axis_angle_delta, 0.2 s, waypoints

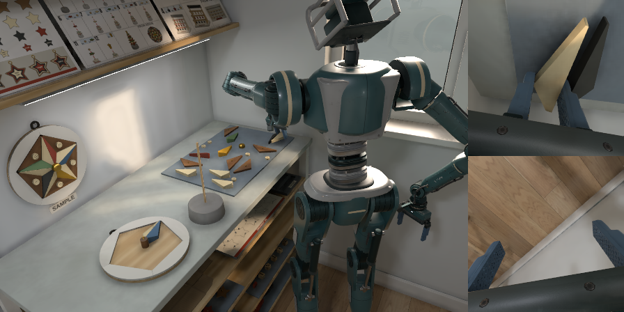R 39 -334 630, 0 2 -100, 95 33 1, 110. L 556 96 895, 25 -28 -93, 74 67 0, 28. Base. Camera -1056 490 1700, 87 -8 -48, -13 -99 -8

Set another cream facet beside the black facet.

right position: 0.0 -0.1 0.0; rotation: 0.05 0.20 0.98 0.2
left position: 0.1 0.0 -1.1; rotation: 0.09 -0.34 0.93 0.5; gripper: 3.8
base: 0.0 0.0 0.0
